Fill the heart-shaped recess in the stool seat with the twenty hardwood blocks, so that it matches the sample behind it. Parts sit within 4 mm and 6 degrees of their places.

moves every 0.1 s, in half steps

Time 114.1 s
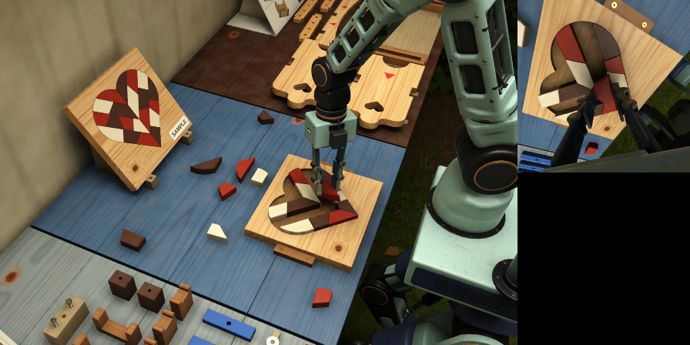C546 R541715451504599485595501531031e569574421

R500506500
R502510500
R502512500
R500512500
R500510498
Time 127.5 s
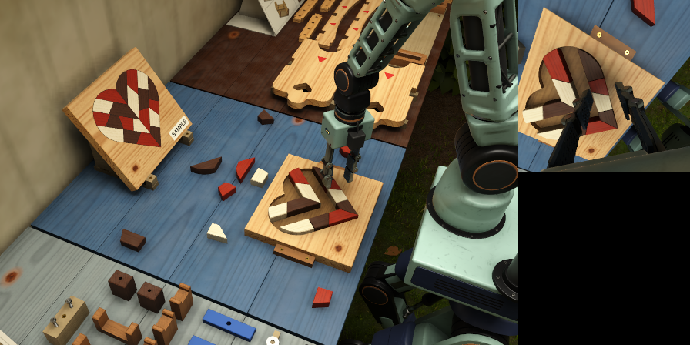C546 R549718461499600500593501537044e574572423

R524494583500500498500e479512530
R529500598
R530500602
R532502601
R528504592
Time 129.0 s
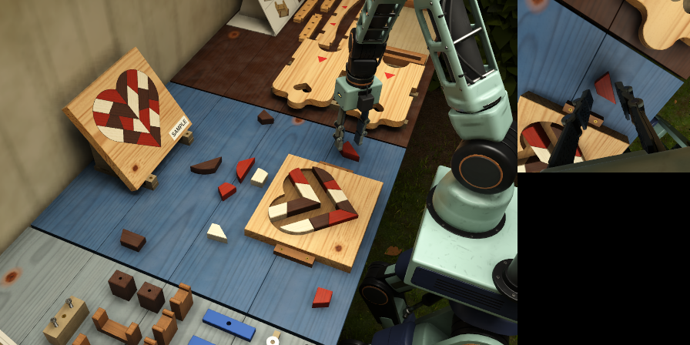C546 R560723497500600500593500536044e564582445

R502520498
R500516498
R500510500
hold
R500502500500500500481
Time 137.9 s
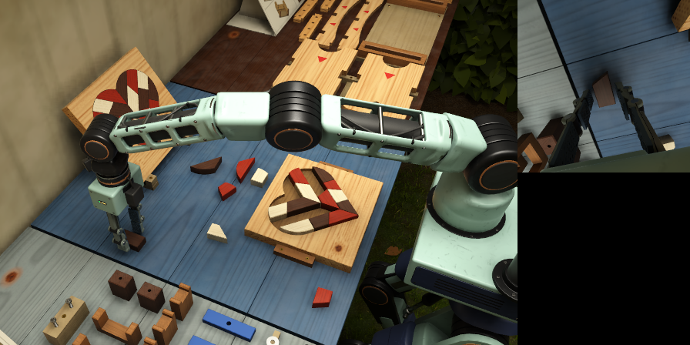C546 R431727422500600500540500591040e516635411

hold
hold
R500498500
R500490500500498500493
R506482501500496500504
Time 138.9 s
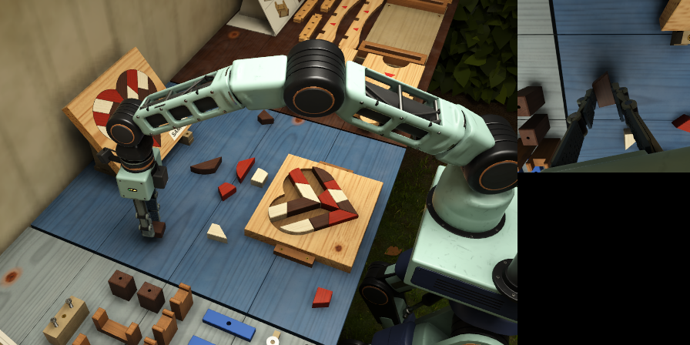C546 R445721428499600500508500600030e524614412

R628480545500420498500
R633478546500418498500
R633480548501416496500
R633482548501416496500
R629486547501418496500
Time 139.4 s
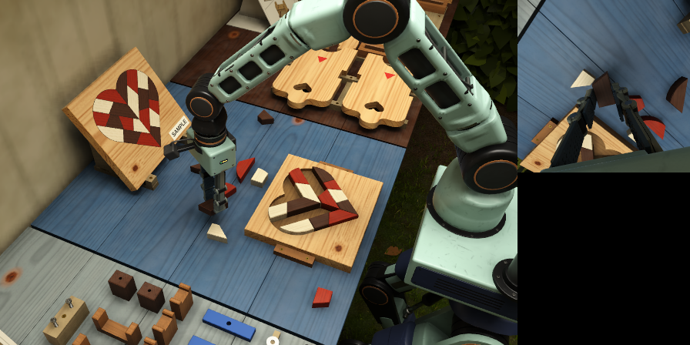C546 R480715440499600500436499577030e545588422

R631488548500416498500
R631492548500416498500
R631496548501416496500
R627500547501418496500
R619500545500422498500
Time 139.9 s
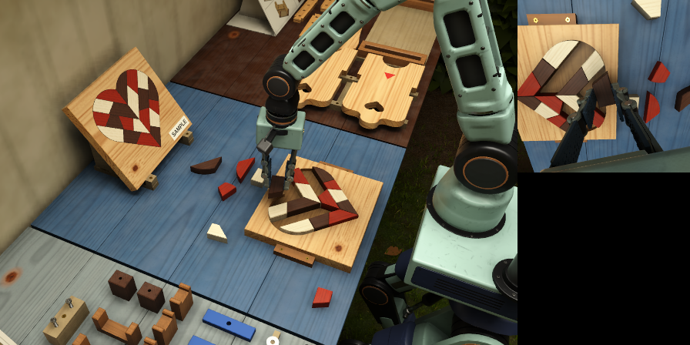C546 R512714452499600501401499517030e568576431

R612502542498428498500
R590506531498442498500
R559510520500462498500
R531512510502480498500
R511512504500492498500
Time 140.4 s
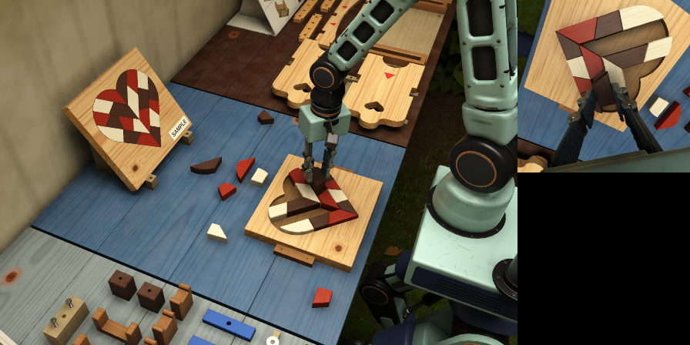C546 R536715461499600500407499464030e579573435

hold
R498502502500500500500
hold
hold
hold
R500502500
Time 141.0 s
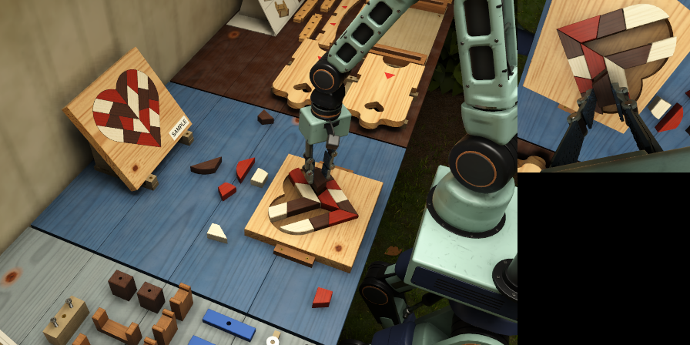C546 R536716461500600500407500463030e578573436

R498508502
R498510502
R498510500
R500510498
R503510496
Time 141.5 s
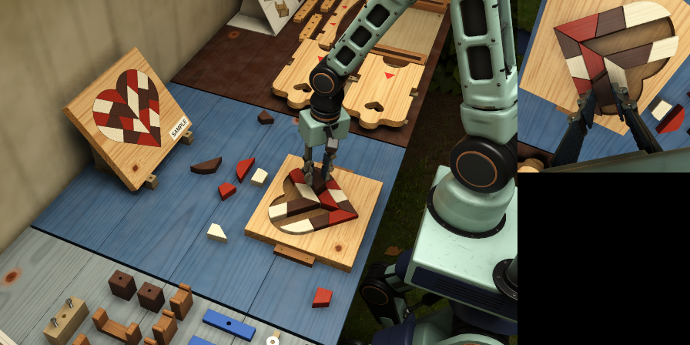C546 R536718461499600500407500463031e576574437

R503510496
R503512496
R501512496
R501512496
R500512498
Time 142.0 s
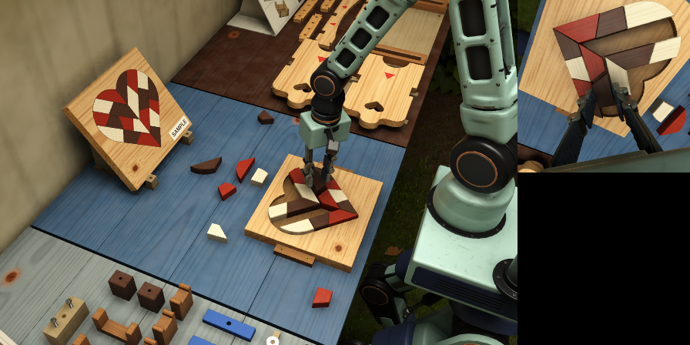C546 R536719461499600500407499464031e576574437

R500500500500500500500
hold
hold
hold
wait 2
R500496498
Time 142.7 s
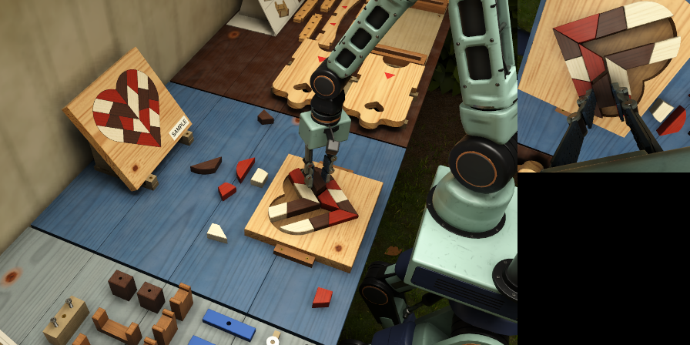C546 R536720460499600500407499463031e576574437

R500492498
R500488498
R500486500
R500486500500500498500
R504488501
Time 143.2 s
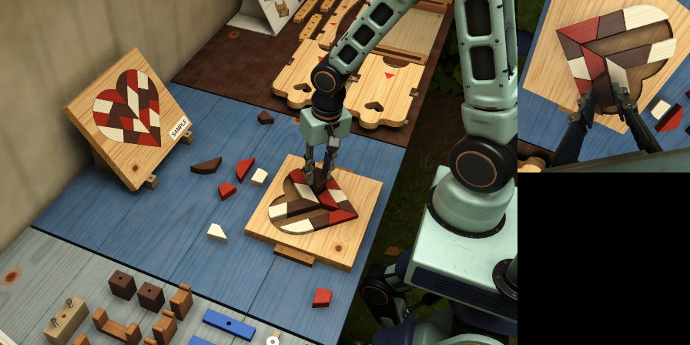C546 R536717460499600501407500464031e578573435

R520492504499500496500
R539494508498500491500
R563496513499500485500
R581500515499500484500
R577502514499500484500
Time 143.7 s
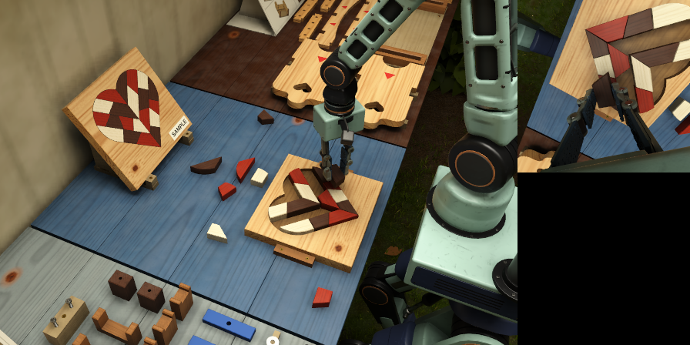C546 R549715463509600499407508464031e582572434

R563502513499500485500
R537510508500500490500
R516518503
R504520501
R500518500
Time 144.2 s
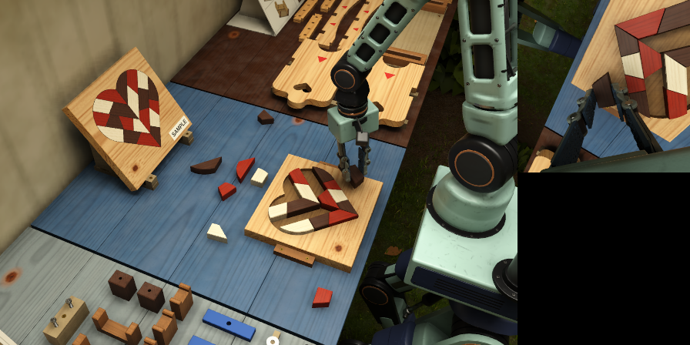C546 R558718465516599499408514463031e580573437

R500514498
R500510500
R500508500
R500506500
R500504500
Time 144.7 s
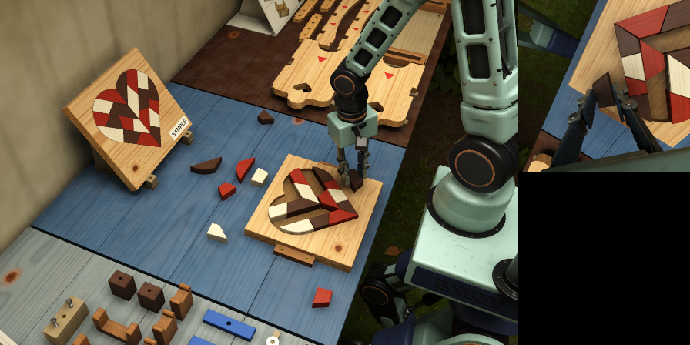C546 R558721465516599499408514463031e578574439

hold
hold
hold
R500500500500500498510
R500500500500500498509
R500500500500500500500
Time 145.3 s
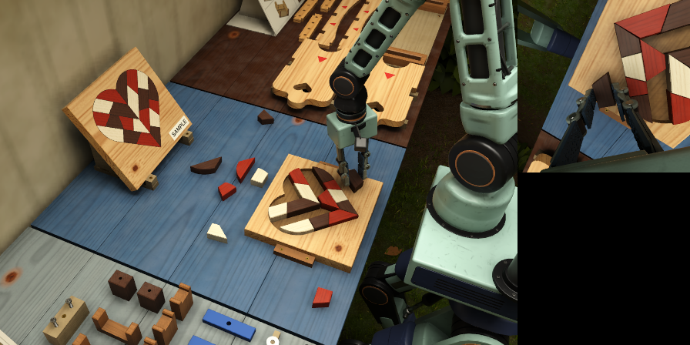C546 R558721465516599499408515464037e578574439

hold
R500496500500500502504
R500490502
R500482502501500506500
R498474502501500515500
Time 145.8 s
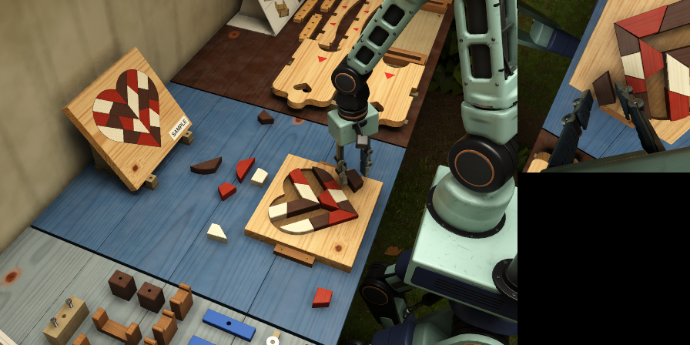C546 R558719465514599500408513463044e581573437

R498472500500500518500
R498478500500500518500
R498488500501500515500
R500494500
hold
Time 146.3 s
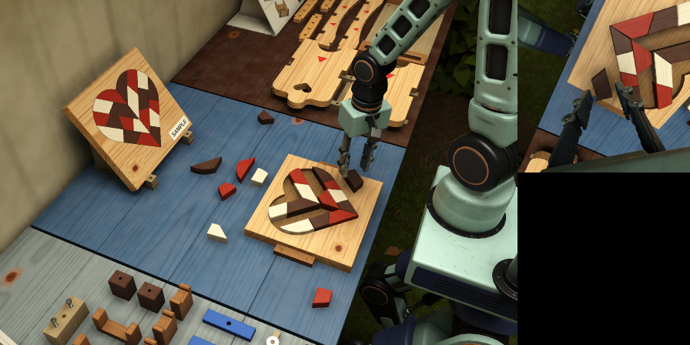C546 R558714465501600500407501464044e590570431

hold
hold
R502506500
R504510499
R506514499
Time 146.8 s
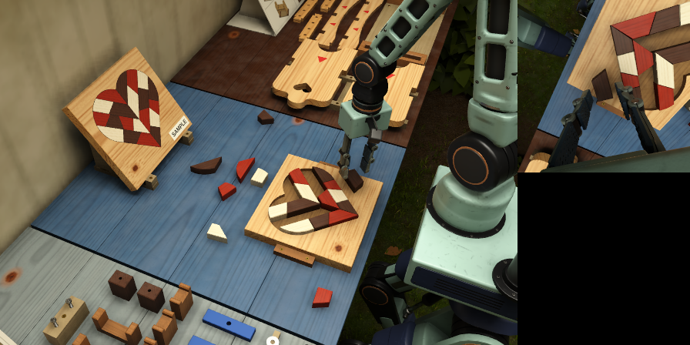C546 R559716465500600500407501463044e589570432

R506516499
R504518499
R502518498
R500514500
R500510500
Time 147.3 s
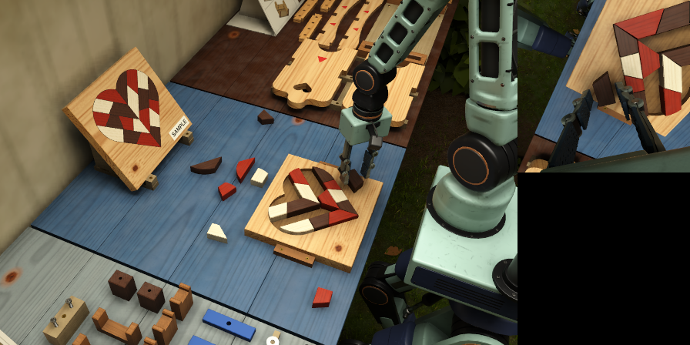C546 R559720465501600500407501463044e586571436

R500506500
hold
hold
R500500500500500502481
hold
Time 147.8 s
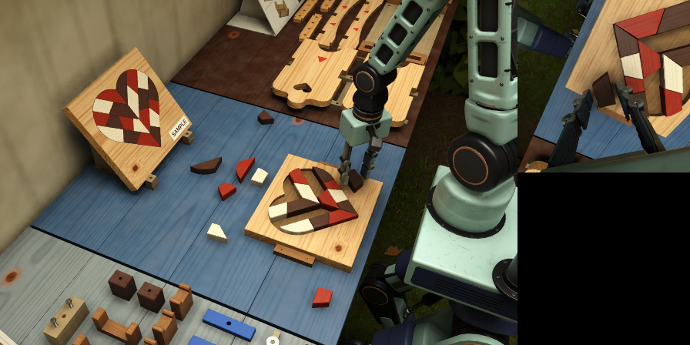C546 R559721464500600500407500464042e586572437

hold
hold
hold
hold
R500498500500500498493
R500494500500500498504
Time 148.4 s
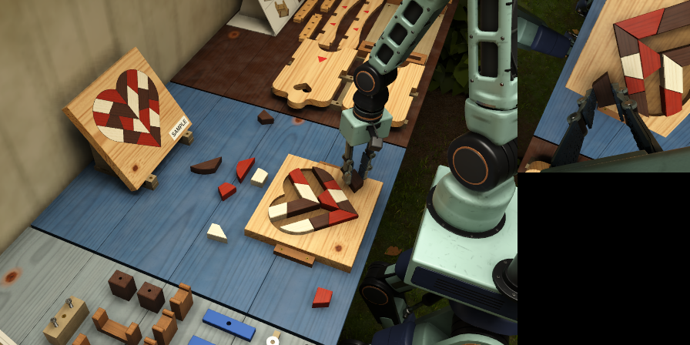C546 R559721464500600500407500464030e586572437

R500486500
R500474500
R498464500
R494472499
R484486499
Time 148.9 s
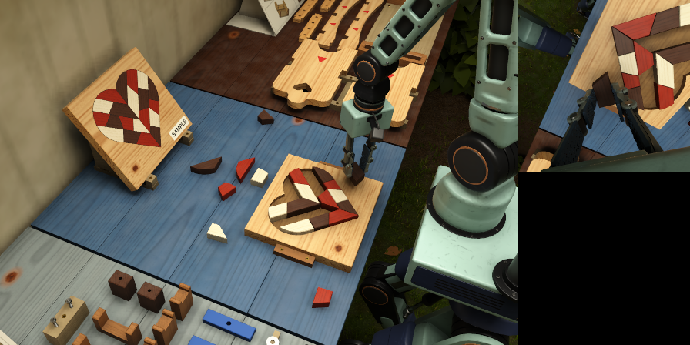C546 R559714464500600501407501464030e590569430

R462496496
R442498492
R427500487
R419502487
R433508490
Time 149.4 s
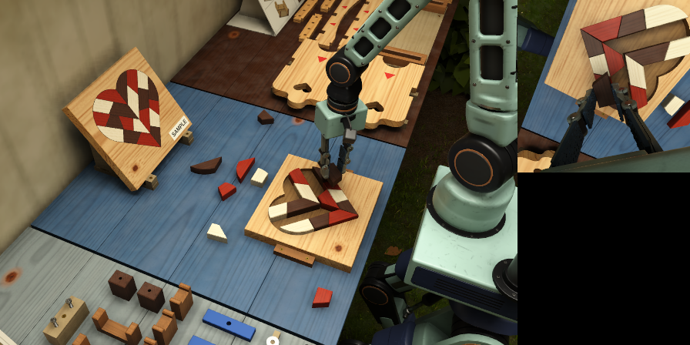C546 R543713462501600500407501463030e583571433

R455512493
R476514495
R490512498
R498506502500500502500
hold
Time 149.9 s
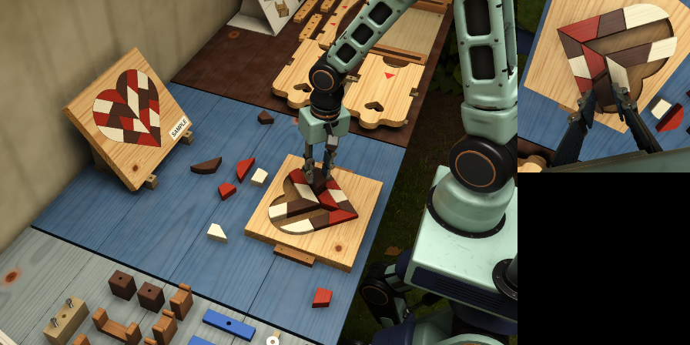C546 R536716461501600500407501463030e578573436

R502500500
hold
hold
R500504500
R500508500
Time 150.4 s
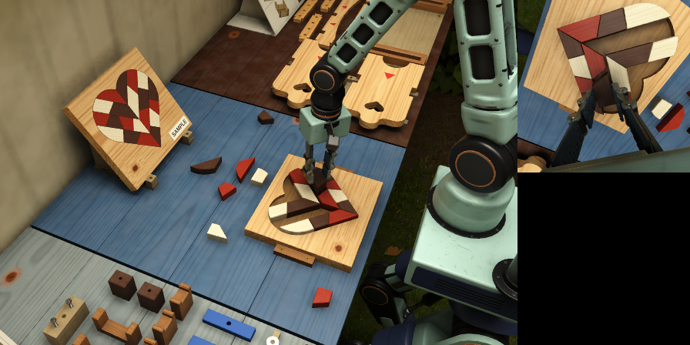C546 R537717461500600500407500464030e578573436

R500510500
R500510500
R500508498
R503508496
R503508496
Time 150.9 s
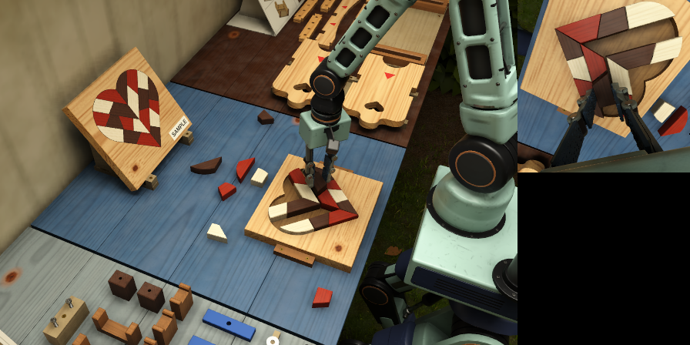C546 R537719461500600500407500463030e576574438

R500506498
R500504498
R500506498
R500506500
R500506500
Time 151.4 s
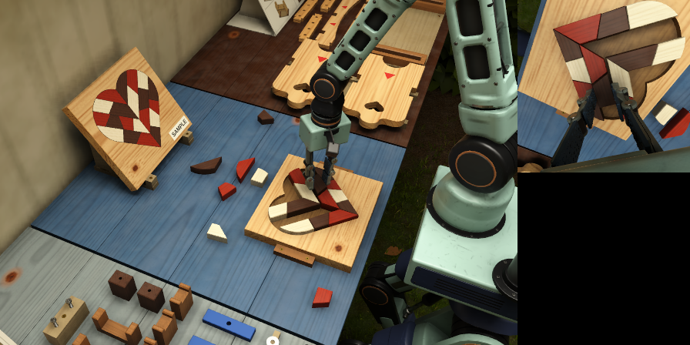C546 R537721460500600500407500464030e575575439

hold
hold
hold
R500500500500500500510
R500500500500500500509
hold
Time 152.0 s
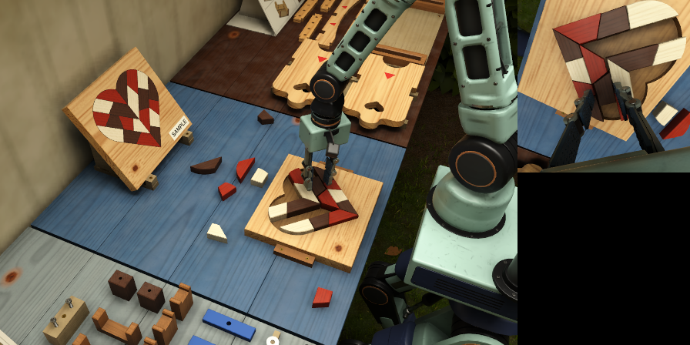C546 R537721460500600500407500464040e575575439

hold
R500494500500500500504
R498484502
R489478504500508500500
R471480510500520500500
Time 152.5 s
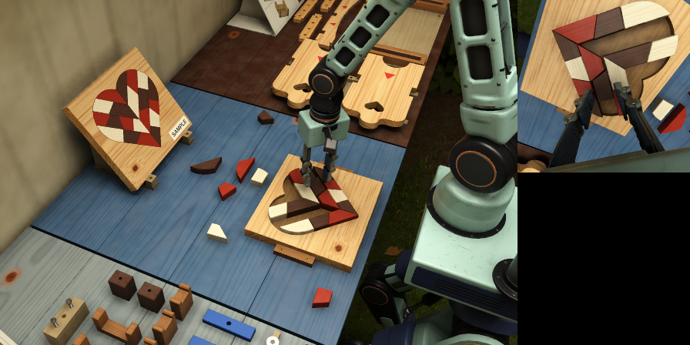C546 R535718461500600500405500468041e576574437

R443486519500538500500
R412494529500556500496
R395500535500568500500
R388504536500572500500e425538509
R404508531500564500500e430538504
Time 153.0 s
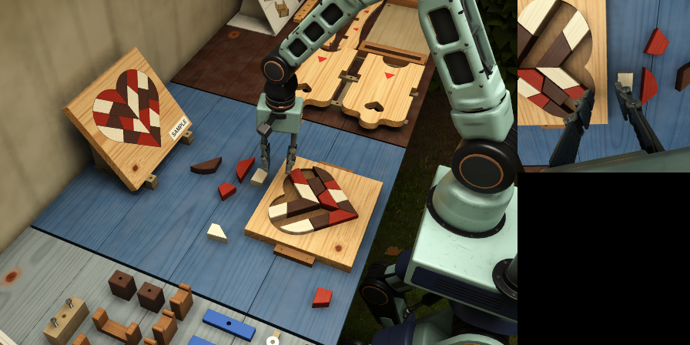C546 R510717469501600500403501523039e563581440

R430516522502546500500
R460518514502526502500
R482518507502512502500
R496512501
R500506500
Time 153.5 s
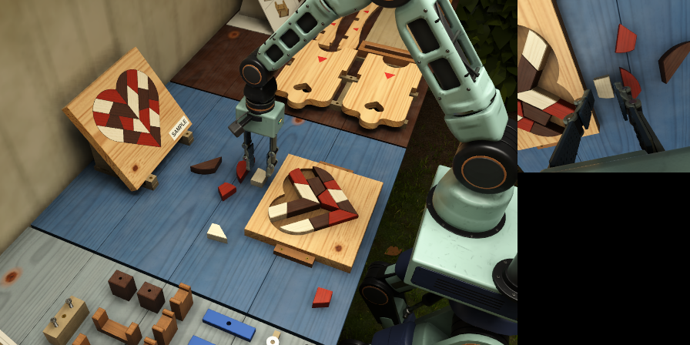C546 R502721471501600500409500540039e553587441

R502500500500500502500
hold
R500500500
R500506500
R500516500
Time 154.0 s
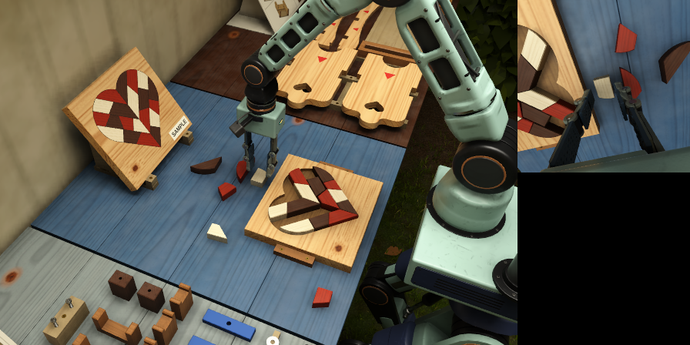C546 R502721472500600500409500540039e554587441

R500522500
R500522500
R500516500
R500512500
R500508502
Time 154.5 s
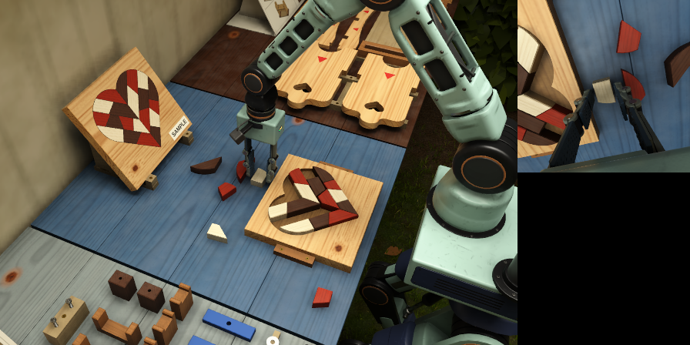C546 R502727472500600500409500540039e551589443

hold
R500500500500500500485
hold
hold
hold
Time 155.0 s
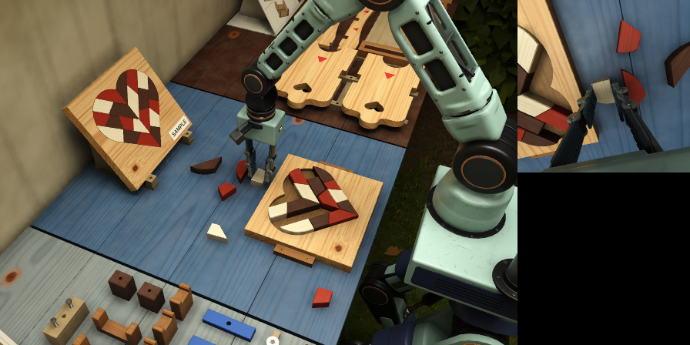C546 R502727472500600500409500540030e551590443

R500492500
R500480500
R500470500
R502464500500498500500
R510462500500492500500
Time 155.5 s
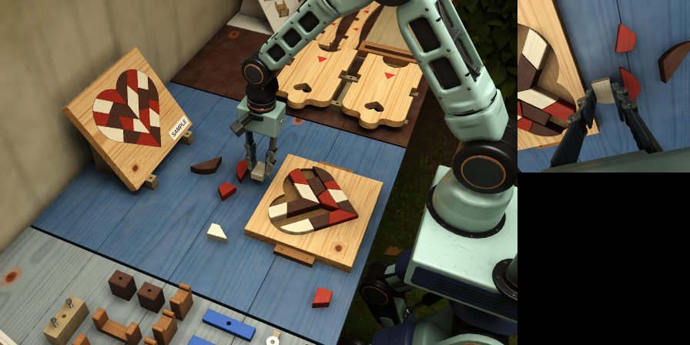C546 R503720472500600500408499539030e554587441

R526464501500480500500
R549468500500464498500
R573476501500444500500
R591486503500432500500
R598496502500428500500
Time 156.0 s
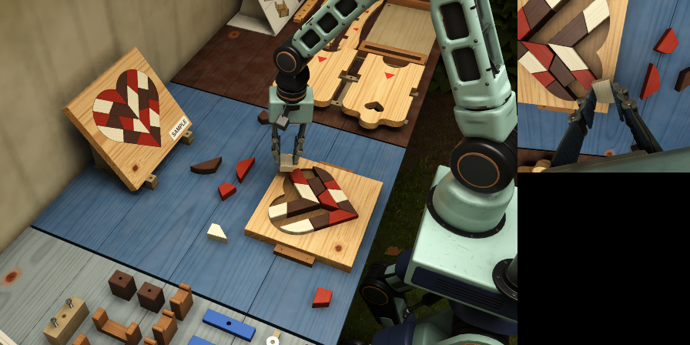C546 R521714472499600501400499493030e568578441

R582502501500438498500
R559508500500454498500
R535512499498472498500
R514512501498488498500
R504510501
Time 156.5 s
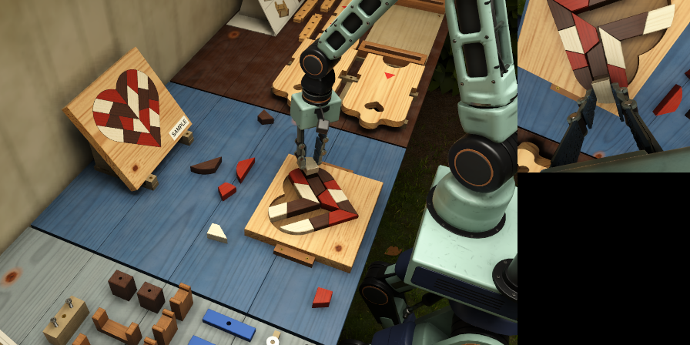C546 R532716472500600500407500463030e576576442

hold
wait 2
R500502500
R500504500
R500508500
R500510500
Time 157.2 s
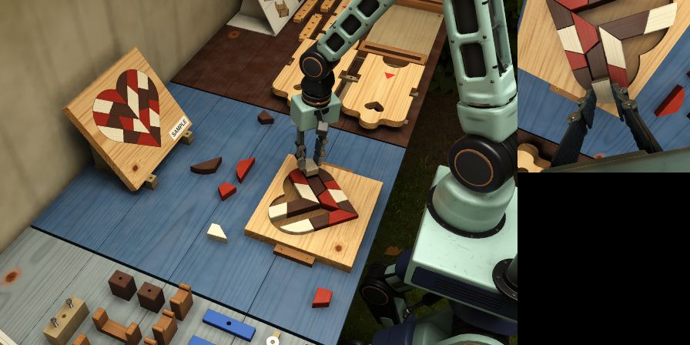C546 R532717472500600500407500464030e575576443

R500510500
R500508498
R501506496
R501506496
R500506498
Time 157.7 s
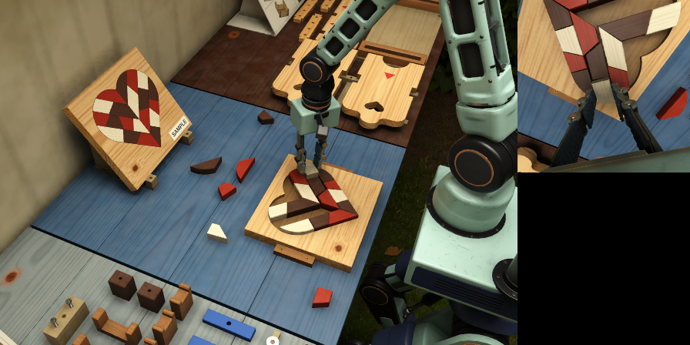C546 R532719472500600500407500464030e574577444

R500506500
R500506500
R500506500
R500504500
hold
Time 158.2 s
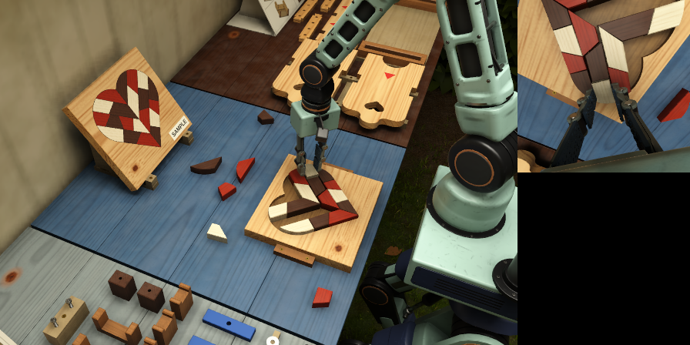C546 R532721472500600500407500464030e573578445

hold
R500500500502500502510
R500500500502500502509
R500500500500500500500
hold
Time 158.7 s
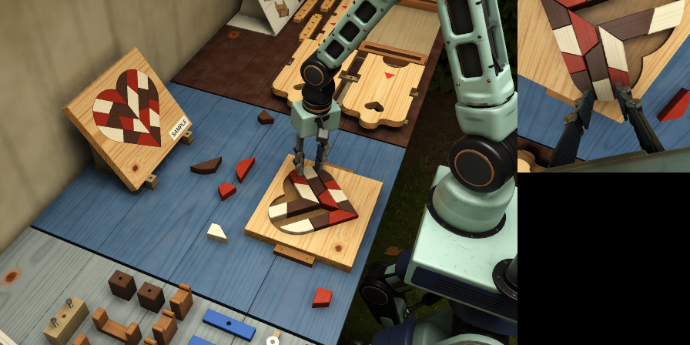C546 R532721472500600501407500464040e573578444

R500498500500500500504
R500490500
R500482498500504500500
R498480491500516500500
R495482483500530500500
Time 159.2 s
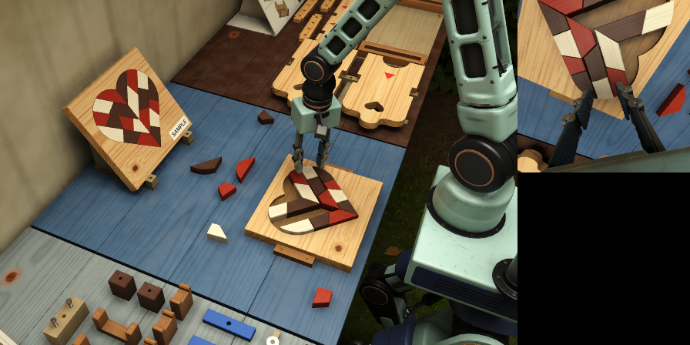C546 R532718471499600501405500469044e575576442

R490490469498552500500
R489498457498572500500
R486500450500582500500
R484500448500590500500
R484500448500592500500
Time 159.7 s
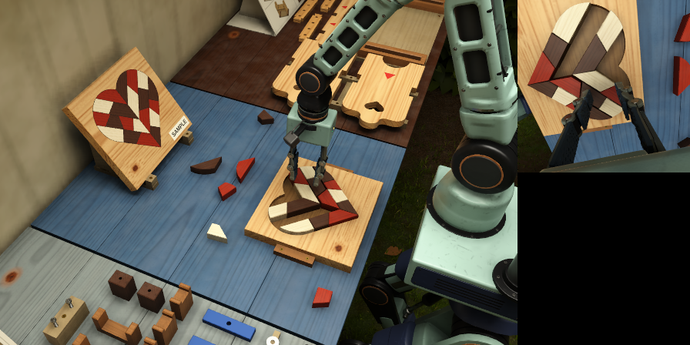C546 R529717458499600501409499542044e572575433

R484500448500592500500e483498456
R486500448500588500500
R487502452500580502500
R489502465500560502500
R492504478498540500500
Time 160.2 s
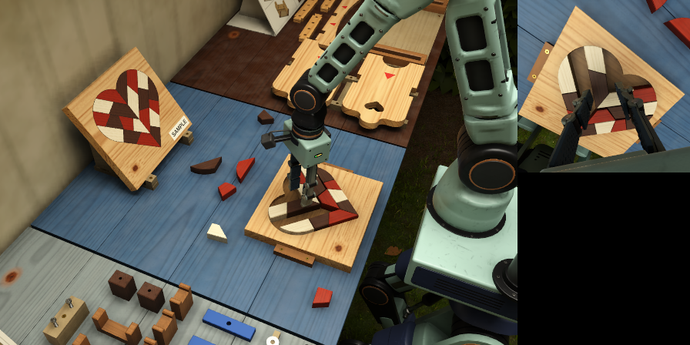C546 R525717446499600501457498590044e569574423

R496506489498522500500
R499506496
hold
hold
hold
R500502500
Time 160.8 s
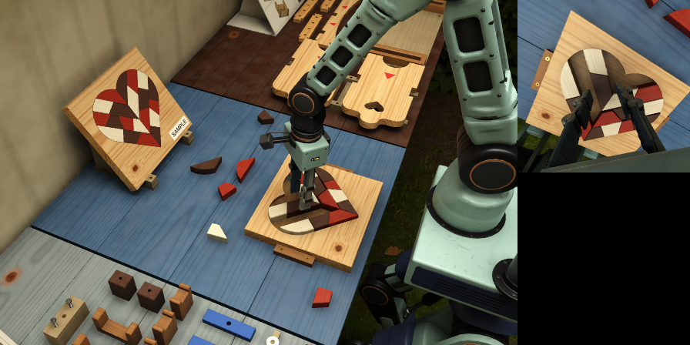C546 R525718445499600501463499593044e568574423

R498508500
R500512500
R500512500
R500510500
R500510500
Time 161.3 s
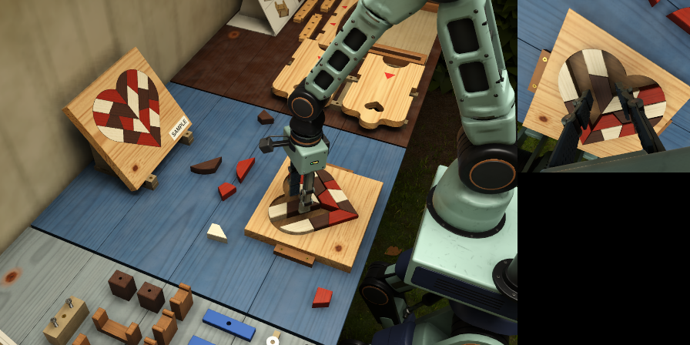C546 R525721445499600501463499593044e566576424

R502510500
R502510500
R502508500
R502508500
R502504500
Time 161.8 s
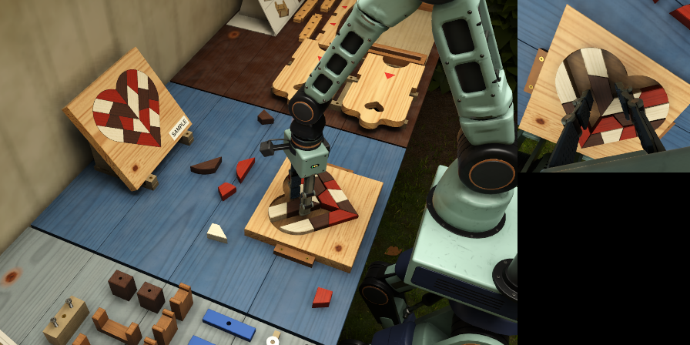C546 R525723445499600501463499593044e564577424

R504502501
R504500501
R504500503
R504500503
hold
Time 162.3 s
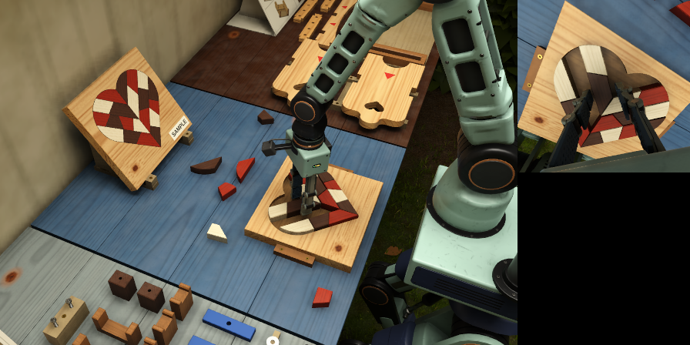C546 R526723446499600501463499593044e564576425

R502500500
hold
hold
R496500499
R496500497498500500481
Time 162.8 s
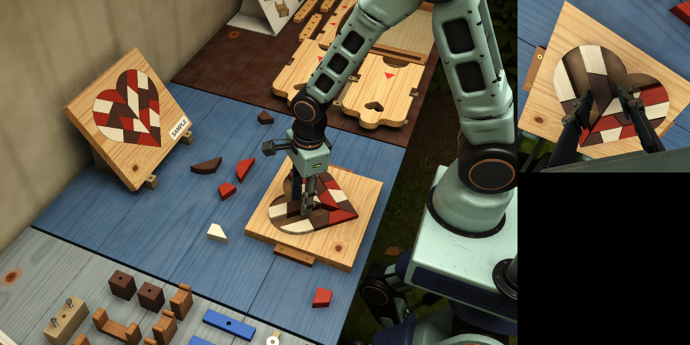C546 R526723446499600501463499593044e564576425

hold
R500500500
hold
hold
hold
R500500500502500500493
